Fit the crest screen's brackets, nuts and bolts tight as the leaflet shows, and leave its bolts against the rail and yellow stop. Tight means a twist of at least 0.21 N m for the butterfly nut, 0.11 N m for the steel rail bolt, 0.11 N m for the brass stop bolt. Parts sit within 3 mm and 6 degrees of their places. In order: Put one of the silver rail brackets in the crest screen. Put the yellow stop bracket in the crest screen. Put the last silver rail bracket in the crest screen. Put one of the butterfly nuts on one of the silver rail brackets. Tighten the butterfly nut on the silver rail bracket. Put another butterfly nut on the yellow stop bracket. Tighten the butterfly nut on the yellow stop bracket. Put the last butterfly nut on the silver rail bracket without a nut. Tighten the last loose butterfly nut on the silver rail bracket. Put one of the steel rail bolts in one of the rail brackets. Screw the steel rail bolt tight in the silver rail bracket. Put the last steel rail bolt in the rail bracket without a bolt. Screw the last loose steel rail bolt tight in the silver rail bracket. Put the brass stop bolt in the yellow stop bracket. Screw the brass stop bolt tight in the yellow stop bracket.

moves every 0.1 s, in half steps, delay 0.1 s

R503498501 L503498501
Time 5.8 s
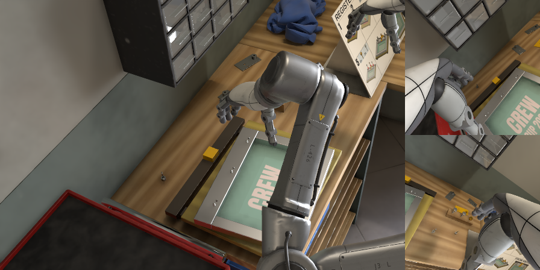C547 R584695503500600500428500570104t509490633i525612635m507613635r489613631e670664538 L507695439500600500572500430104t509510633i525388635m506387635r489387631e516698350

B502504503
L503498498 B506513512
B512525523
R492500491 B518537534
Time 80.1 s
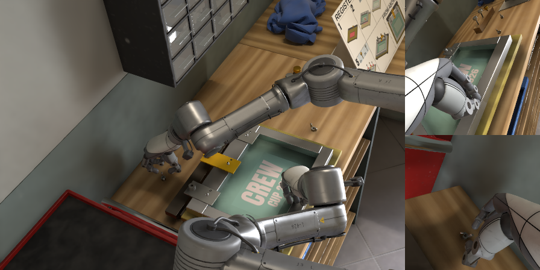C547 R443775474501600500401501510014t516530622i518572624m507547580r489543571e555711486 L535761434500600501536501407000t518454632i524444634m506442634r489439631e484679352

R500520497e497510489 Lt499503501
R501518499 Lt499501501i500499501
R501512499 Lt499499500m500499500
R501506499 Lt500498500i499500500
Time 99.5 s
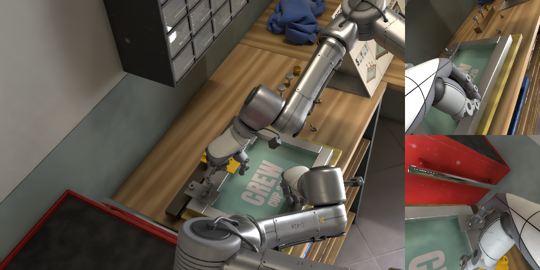C547 R487752448500600500406500467039t513512630i516588630m507547580r489543571e578680510 L535761434500600501536501407000t518454632i524443634m506443634r489439631e484679352

R470498495500474500500t502510494i500490495 Lt500491497
R470498495500474500500t500500501i500499500 Lt500492498
R468500493500476500500t500502501i501497498m500500497r500501497 Lt500494498i500503499
R470500495500478500500t499496500i500498499m500501500r500501500 Lt500496499i500502500m500499501
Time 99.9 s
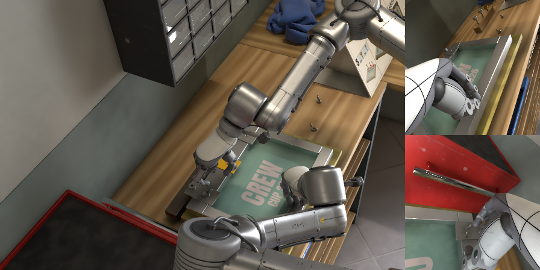C547 R481752447500600500412500452026t515521623i517579624m507547580r489543571e574676507 L535761434500600501536501407000t518454632i524444634m506443634r489439631e484679352

R473500494500478500500t500501498i500498499r500500501 Lt499499500i500501500m500498501
R479504497500482500500t500502498i500498500m500500502 Lt499501501i500499501
R486508495500490500500t501504499 Lt499502501
R494512497500496500500t501504499i500499500 Lt499503501i500498501m501498501
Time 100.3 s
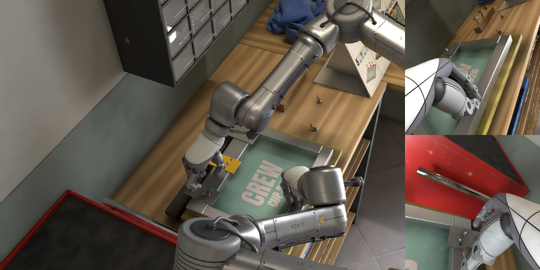C547 R475753446500600500421500438026t515520622i517577623m507547580r489543571e568676502 L535761434500600501536501407000t518453633i524444634m506443634r489439631e484679352

R499514499t501504500 Lt499504501m501498501
R501510501t500502500i500497500m500500499r500500499 Li500497501
R501504501i500500501m499500500r500500499 Lt499505501m500497501
Rt500501500i500501500m499500500r500501500
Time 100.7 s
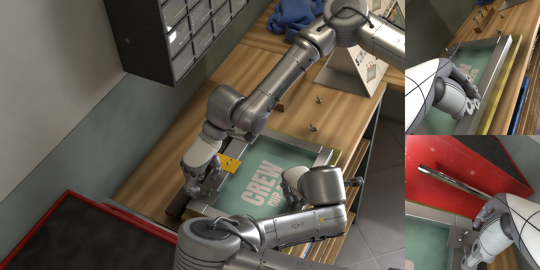C547 R475756446500600500422500437021t515524622i517575623m507547580r489543571e567678502 L535761434500600501536501407000t518454632i524444634m507443634r489439631e484679352

Rr500500501 Lt499502501i500498501m500498501
Lt500498500i500500501m500499500
Rm501500500 Lt500493498i500502499m500501500
R500502497500494500500e494500495 Lt500491497i500503499
R500502494500484500500 Lt500493498i500502499m500501500
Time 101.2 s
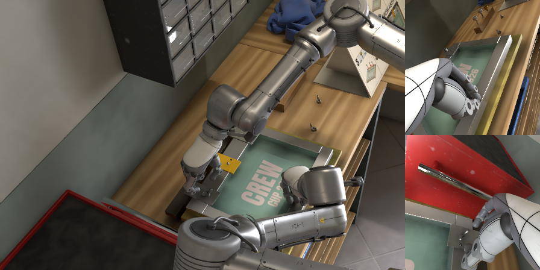C547 R475756446500600500423500436021t515525622i517577623m507547580r489543572e567677502 L535761434500600501536501407000t518454632i524443634m506443634r489439631e484679352

R501504493501476501500 Lt500495499i500502500
R502508491500468500500 Lt500497499i500501500m500499500
R502512491500470500500 Lt499499500i500500501
R501518493500482500500 Lt499501501i500499501m500498501
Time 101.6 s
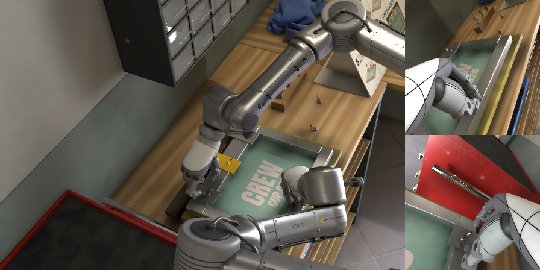C547 R475757445499600500438500422021t515525622i517577623m507547580r489543572e565682501 L535761434500600501536501407000t518454632i524444634m506442634r489439631e484679352

R501520499500492500500 Lt499502501i500498501
R500518500 Lt499503501
R500512500 Li500497501
Lt499504501m500498501
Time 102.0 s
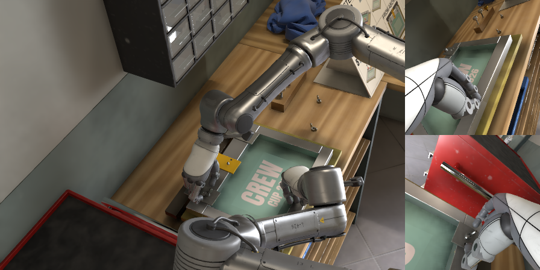C547 R475761444499600500441500419021t515525622i517577623m507547580r489543572e564685500 L535761434500600501536501407000t518454633i524444634m506442634r489439631e484679352

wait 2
Rt500503500i500497500 Lt499502501i501498501m500499501
Rt501505500i501495500 Lt499500500i500499500
Lt499499500
Rt501505500i501495500 Lt499499500
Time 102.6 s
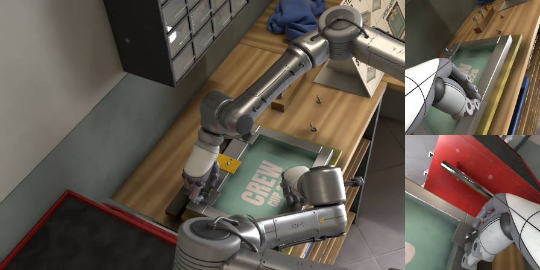C547 R475761445499600500441500420017t516527622i517575623m507547580r489543572e564685500 L535761434500600501536501407000t518454632i524444634m506442634r489439631e484679352

Rt501505500i500496500 Lt500497499i500501500m500500501
Ri500496500 Lt500495499i500502500m500501500
Rt501505500i500496500 Lt500495499
Rt501505500i501495500 Lt500496499
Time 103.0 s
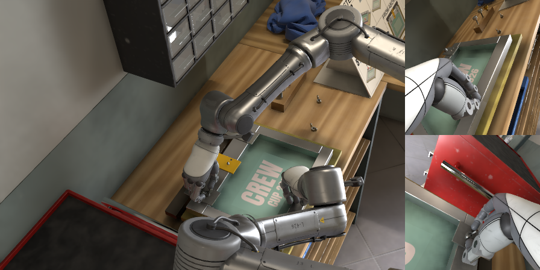C547 R475761445499600500441500420008t517533622i518569623m507547580r489543572e564685500 L535761434500600501536501407000t518454632i524444634m506442634r489439631e484679352

Rt501505500i500498500 Lt500498499i500501500m500499500
R500500500500506500500t501505500i500501500 Lt499500500i500499500
R500500500500530500500t500507497i501492496m500500499r500500498 Lt499502501m500498501
R501500501501554499500t501515494i503483492m500500497r500500497 Lt499501501
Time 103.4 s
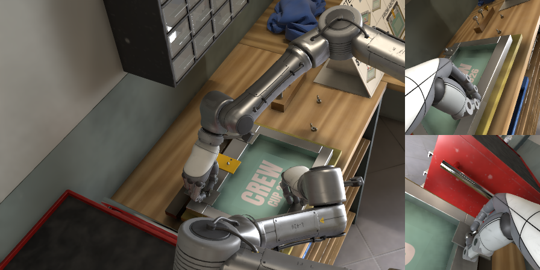C547 R475761445500600500437500422003t518538622i519567624m507547580r489543572e565683500 L535761434500600501536501407000t518454632i524443634m506442634r489439631e484679352

R503500500500566500500t502521490i504477488m500500496r500500497e513500512 Lt499499500i500500501m500500501
R504500498499570501500t502521491r500500497 Lt500498499i500501500
R504500498499576501500t502522491i504477487m500500497r500500497 Lt499499499
R503498497500578503500t502521491m500500497r500500497 Lt499500500i500499500m500499500
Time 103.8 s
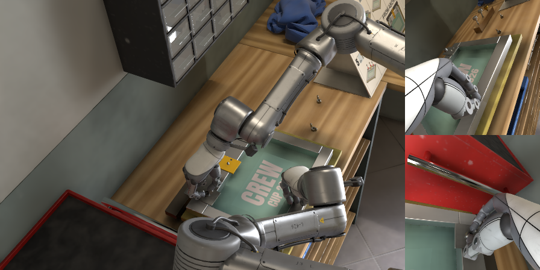C547 R475762445501600501411501455000t518540621i520565624m507547576r489543568e567684503 L535761434500600501536501407000t518454632i524444634m506442634r489439631e484679352

R503498497500578503500t502521491i503477486m500500497r500500497 Lt499500501
R503500497500580503500t502521490m500500497r500501497 Lt500496499i500501500m500499500
R501500496499580501500t502521490m500500497r500501497e464526468 Lt500493498i499504499m500501500
R501500496500580500500t502521490m500500497r500501497 Lt500493498i499504499
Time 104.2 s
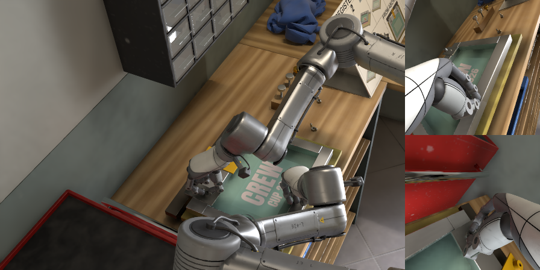C547 R476761445500600500402500518000t518540621i520565624m507547572r489544564e564695500 L535761434500600501536501407000t518454632i524443634m506442634r489439631e484679352

R501500496500580500500t502523490i503477486m500500497 Lt500494498i500503499
R500498494501580501500t502522491i503478487m500501498r500501498 Lt500496498i500502499
R500500494501582501500t502518493i502481490r500502499e447504439 Lt499498499i500501500m500499500
R500500494501582499500t501515494i501485491m500501500r500501500 Lt499500501i500500501m500498501
